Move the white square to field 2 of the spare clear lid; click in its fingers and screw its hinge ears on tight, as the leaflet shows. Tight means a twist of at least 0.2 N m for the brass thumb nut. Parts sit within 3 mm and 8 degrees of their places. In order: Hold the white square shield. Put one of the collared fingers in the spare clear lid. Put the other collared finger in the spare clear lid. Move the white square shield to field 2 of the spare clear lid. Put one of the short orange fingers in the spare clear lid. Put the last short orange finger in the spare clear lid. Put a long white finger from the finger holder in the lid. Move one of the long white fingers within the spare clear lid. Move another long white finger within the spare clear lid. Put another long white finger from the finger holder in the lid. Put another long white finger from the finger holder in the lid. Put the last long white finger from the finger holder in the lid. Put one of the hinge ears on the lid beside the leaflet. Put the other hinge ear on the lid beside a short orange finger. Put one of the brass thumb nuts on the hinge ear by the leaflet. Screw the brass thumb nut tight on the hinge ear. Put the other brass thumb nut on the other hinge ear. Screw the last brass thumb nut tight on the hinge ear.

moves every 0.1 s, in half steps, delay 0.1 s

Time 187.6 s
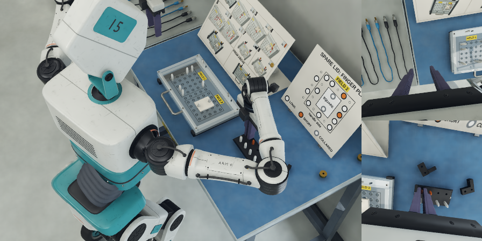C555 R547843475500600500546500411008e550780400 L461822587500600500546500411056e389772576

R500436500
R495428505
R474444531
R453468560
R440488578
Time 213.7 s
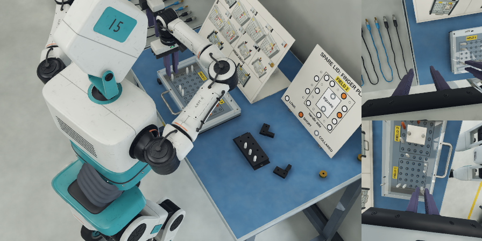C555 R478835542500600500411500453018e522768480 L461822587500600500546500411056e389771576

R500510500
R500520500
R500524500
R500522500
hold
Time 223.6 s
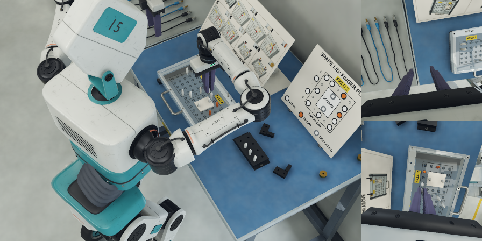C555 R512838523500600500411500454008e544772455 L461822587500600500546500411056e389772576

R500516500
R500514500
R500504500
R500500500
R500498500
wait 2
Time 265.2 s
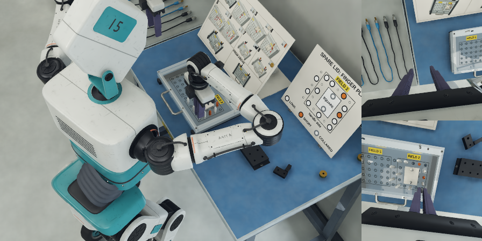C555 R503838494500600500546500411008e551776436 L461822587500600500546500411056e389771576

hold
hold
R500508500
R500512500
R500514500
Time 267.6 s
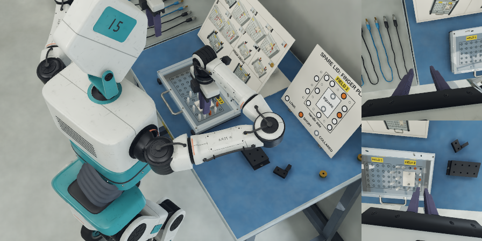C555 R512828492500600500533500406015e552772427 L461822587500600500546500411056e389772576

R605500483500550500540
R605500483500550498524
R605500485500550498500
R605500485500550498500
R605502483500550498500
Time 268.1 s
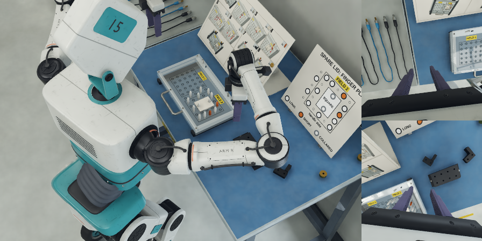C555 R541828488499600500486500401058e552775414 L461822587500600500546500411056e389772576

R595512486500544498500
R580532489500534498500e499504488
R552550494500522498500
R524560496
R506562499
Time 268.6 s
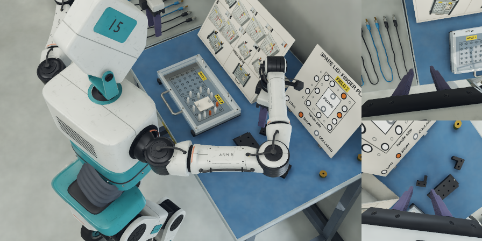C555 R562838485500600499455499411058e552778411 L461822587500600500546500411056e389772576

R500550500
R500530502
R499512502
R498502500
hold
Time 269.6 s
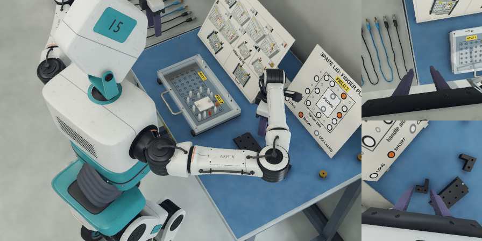C555 R562848485500600500456500410058e552782410 L461822587500600500546500411056e389772576

R500514500
hold
R500500500
R500500500500500500460
R500500500500500500460
R500500500500500500460
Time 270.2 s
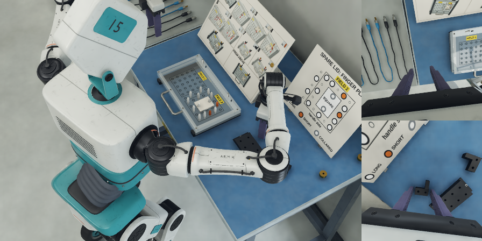C555 R562851485500600500456500410058e552783410 L461822587500600500546500411056e389772576

hold
R500500500500500500460
R500500500500500500490
R500500500500500500490
R500498500500500500490
hold
hold
R500500500
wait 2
R500480500
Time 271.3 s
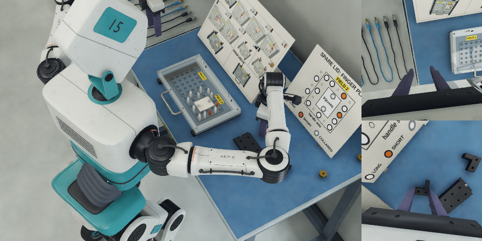C555 R562850485500600500456500410043e553783410 L461822587500600500546500411056e389772576

R499458502500498500500
R492438510500494500500
R484428520500488500500
R473424535500480500500
R462428550500474500500
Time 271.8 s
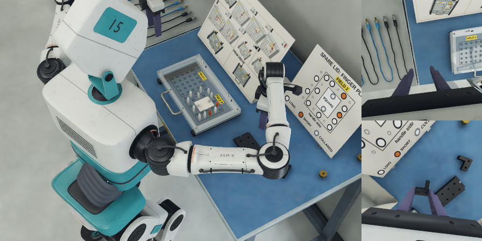C555 R560836488500600500462500408043e553778415 L461822587500600500546500411056e389772576

R452446565500470500500e497468566
R444470575500470500500
R439488580500470500500
R437496581500470500500
R437500581500470502500
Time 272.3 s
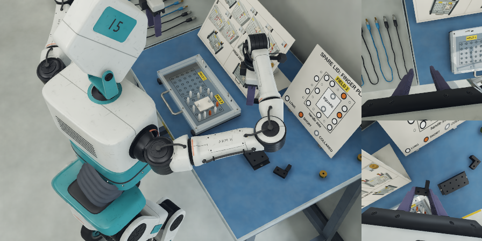C555 R545826507500600500489500401043e550772436 L461822587500600500546500411056e389771576

R437502583502470501500
R437502583502470500500
R437500583502470500500
R437498583502470500500
R439500582502472500500
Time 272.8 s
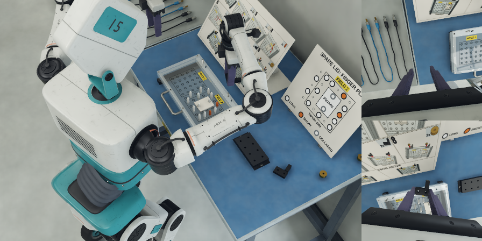C555 R526826532500600499521499402043e541771460 L461822587500600500546500411056e389771576

R439500582502472500500
R439500580502470500500
R443506573502472500500
R453512562502478500500
R472522539502488500500
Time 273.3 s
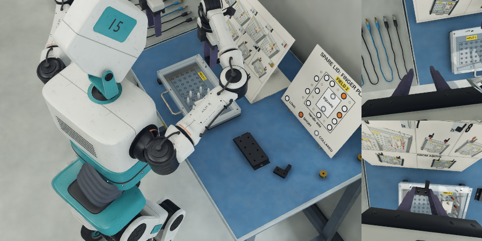C555 R510827552500600499545500411043e524771479 L461822587500600500546500411056e389771576

R489528515
R499520502
hold
hold
R500502500
R500504500
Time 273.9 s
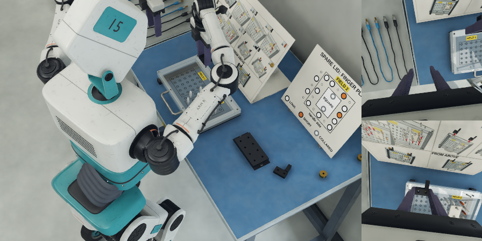C555 R509831554500600500546500411043e523773481 L461822587500600500546500411056e389771576

R500506500
R500506500
R502506500
R502508500
hold
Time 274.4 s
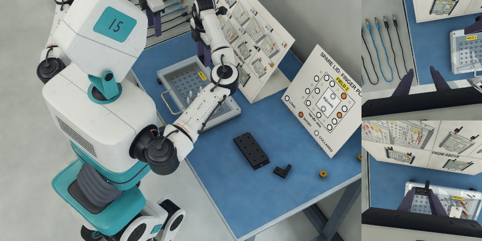C555 R509833554500600500546500411043e523774481 L461822587500600500546500411056e389771576

hold
hold
R498508500
R498518500
R500522500
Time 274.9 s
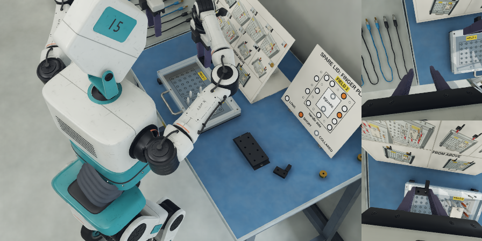C555 R509835554500600500546500411043e523775481 L461822587500600500546500411056e389771576

R500520500
R500512500
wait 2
R500502500500500500514
R500502500500500500510
hold
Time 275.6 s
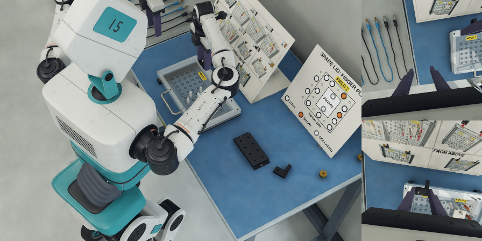C555 R509838554500600500546500411043e523777481 L461822587500600500546500411056e389771576

hold
hold
hold
R500488500
R500466500
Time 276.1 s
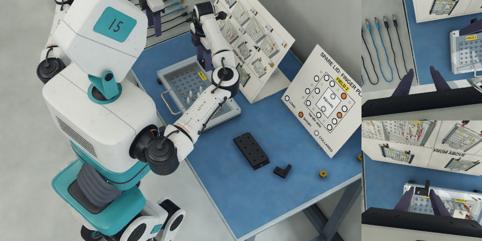C555 R509837554500600500546500411053e523776481 L461822587500600500546500411056e389771576

R508452484500504500500
R523454458500510500500
R539470431500518500485
R547486413500524500500e570488424
R551498404498528500500e570496412
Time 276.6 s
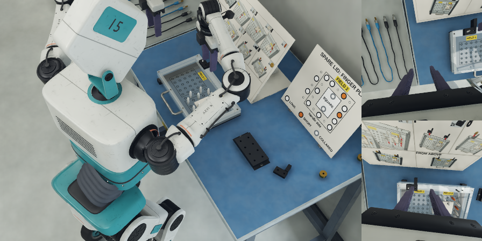C555 R518828538501600501532501405050e535771468 L461822587500600500546500411056e389772576

R553500401499528502500e562498407
R553500401499528502500e554502405
R553500401498530500500
R553500401498530500500
R553500401498528500500
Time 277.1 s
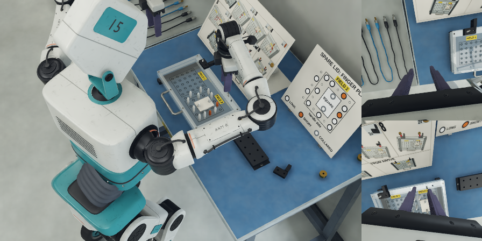C555 R531828514500600501508501400038e549772441 L461822587500600500546500411056e389772576

R553502401498528500500
R555502401498528500500
R555500401498528500500
R553500401498528500500
R551500402498528500500
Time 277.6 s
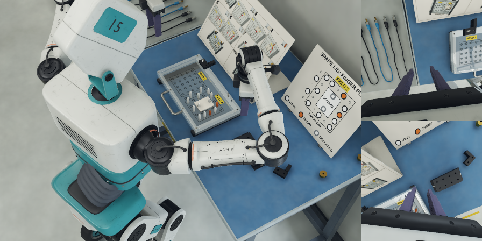C555 R545828487500600501481501402038e552776413 L461822587500600500546500411056e389772576

R553500401498528500500e484506407
R553500403498528500500
R553500403498528500500
R553500403498528500500
R553500403498530500500
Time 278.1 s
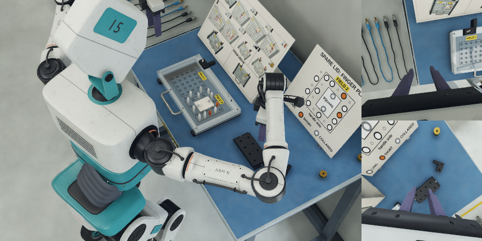C555 R560828460500600501456501410038e546780388 L461822587500600500546500411056e389772576

R548510408498526500500
R543528420498522499500
R532546443498514499500
R516562472500506500500
R504562493500502500500
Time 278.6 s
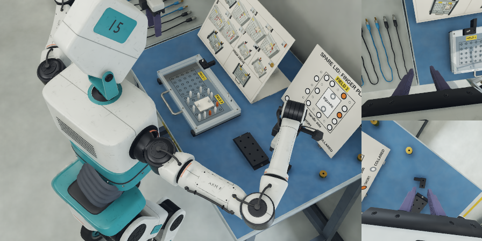C555 R569839442499600500441500419038e538784375 L461822587500600500546500411056e389772576

R500550500
R500532500
R500514500
hold
hold
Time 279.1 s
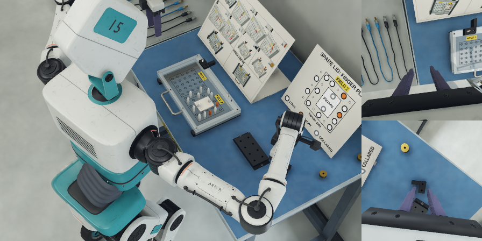C555 R569845442500600500441500419038e538785374 L461822587500600500546500411056e389772576

hold
R500512500
R500522498500498500500
R500526498
R500522500
R500514500
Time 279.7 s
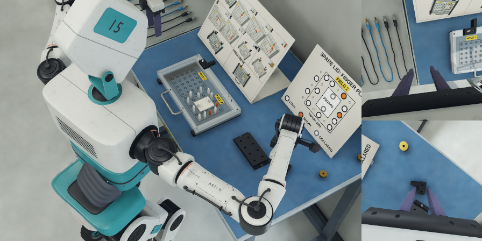C555 R569850442500600500442500419038e538785373 L461822587500600500546500411056e389772576

hold
hold
R500498500500500500462
hold
hold
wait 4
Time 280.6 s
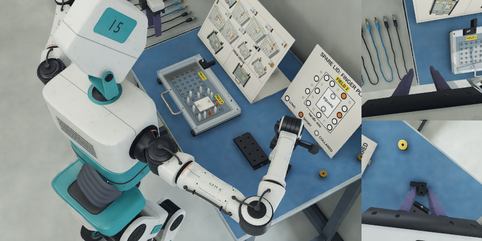C555 R569850442500600500442500419038e538785373 L461822587500600500546500411056e389772576

hold
hold
hold
R500480500
R499460502
R488448519500502500500
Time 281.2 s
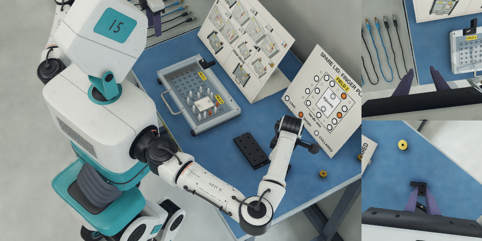C555 R569846442500600500442500419023e538785374 L461822587500600500546500411056e389772576

R477448540500506500500
R466458566500512500500e527484547
R458468582500516500500e535478562
R453472587500518500500
R451472588500516500500
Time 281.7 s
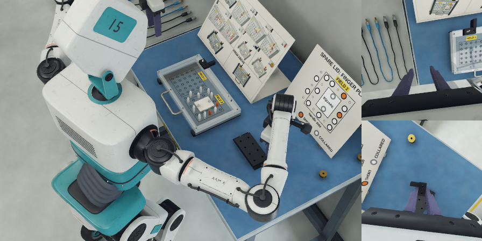C555 R560835460500600500433500426023e546781387 L461822587500600500546500411056e389771576

R451472588500516500500
R453472587500518502500
R453472589502518501500e518474584
R453474589502516500500e512472586
R451480590502516500500e507476589
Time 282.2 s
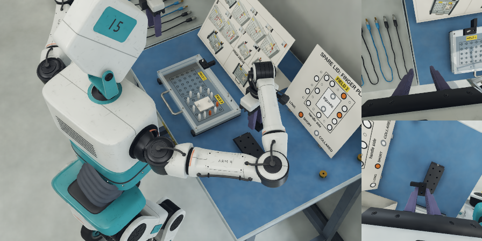C555 R547827484500600499422500438023e552774411 L461822587500600500546500411056e389772576

R451488590502516500500
R451496590502516500500
R451500590502518500500
R456506582502516500500
R463512570502512500500
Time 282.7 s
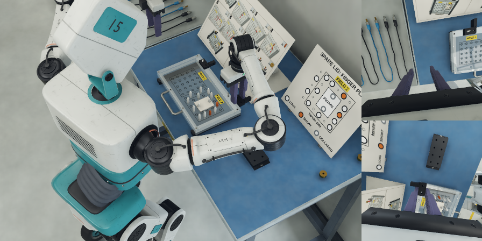C555 R535826506500600499413500450023e550771436 L461822587500600500546500411056e389772576

R477522542
R490528517
R499520504502500501500
hold
R500500500
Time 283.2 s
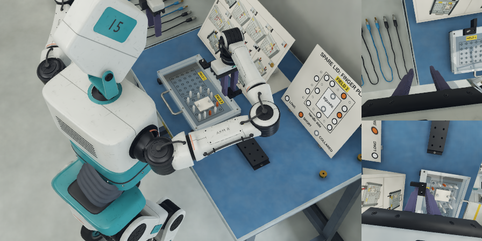C555 R530831514500600500411500453023e549773441 L461822587500600500546500411056e389772576

hold
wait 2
R500502500
R500506500
R500508500
R500508500
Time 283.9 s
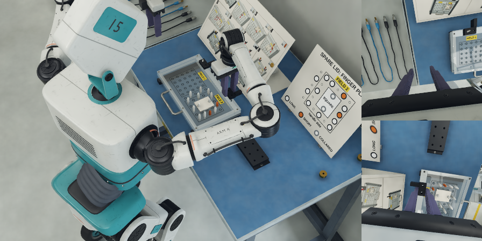C555 R530832514500600500412500453023e549773441 L461822587500600500546500411056e389772576

R500506500
R500504500
hold
hold
hold
R500508500
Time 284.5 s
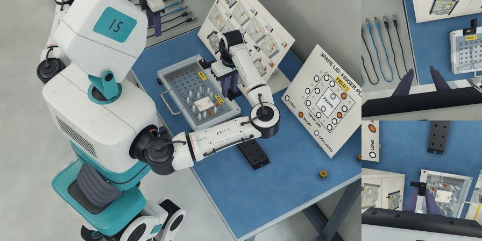C555 R530833514500600500412500453023e549774441 L461822587500600500546500411056e389772576

R500518500
R502522500
R500520500
R500512500
hold
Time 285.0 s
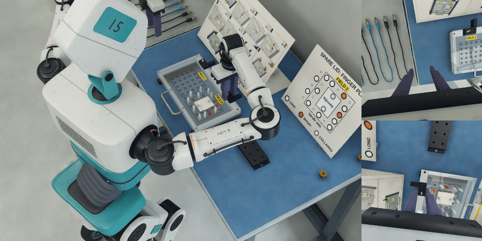C555 R530838514500600500412500453023e550776441 L461822587500600500546500411056e389772576

hold
R500502500500500500515
R500502500500500500510
hold
hold
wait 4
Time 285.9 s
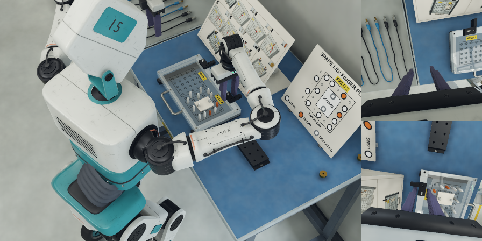C555 R530838514500600500412500453033e550776441 L461822587500600500546500411056e389772576

R500488500
R500468500e497480503
R510456489e499472488
R528456471e505478468
R550466449500498500507
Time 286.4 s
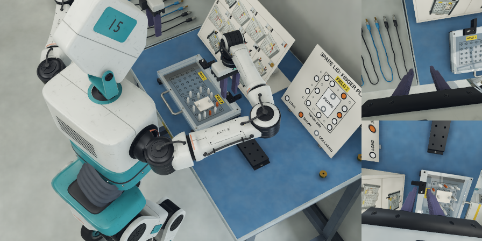C555 R532831512500600500412500453033e550771438 L461822587500600500546500411056e389772576

R565484435500496500500
R571498428498496500500
R575502425498496500500
R575500425498496500500
R575500425500496500500
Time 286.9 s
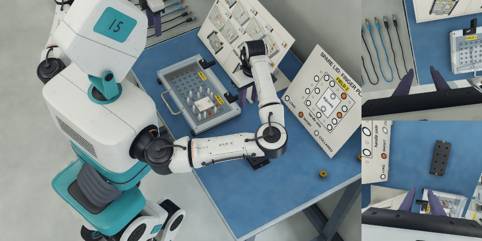C555 R552828492500600500413500450040e552774417 L461822587500600500546500411056e389772576

R573500425500496498500
R575500425498496499500
R575500425498496499500
R575500425500496500500
R575500425500496500500e489504455
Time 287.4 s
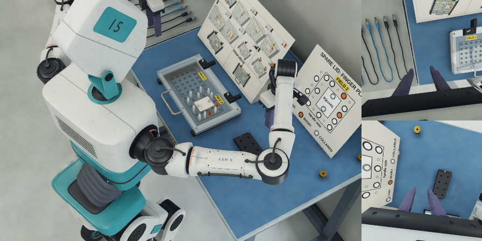C555 R570828473500600500415500447040e550777401 L461822587500600500546500411056e389772576

R573500425e489500462
R573500427498496499500
R575500425498496499500
R575500425500496498500
R575500425500496498500
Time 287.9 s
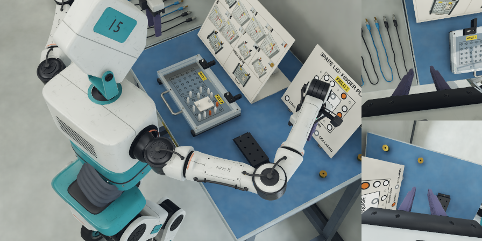C555 R591828452499600500417500444040e548778393 L461822587500600500546500411056e389772576

R568510433
R557530444500498498500
R538550462
R519562483
R505560497
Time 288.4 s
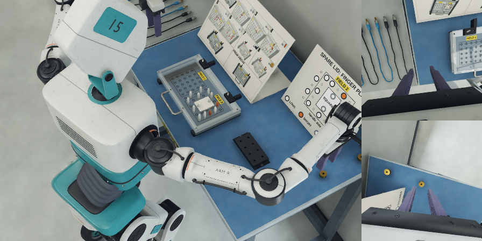C555 R606838437500600500419500442040e547781391 L461822587500600500546500411056e389772576

R500548500
R500530500500500500500
R500512500
hold
hold
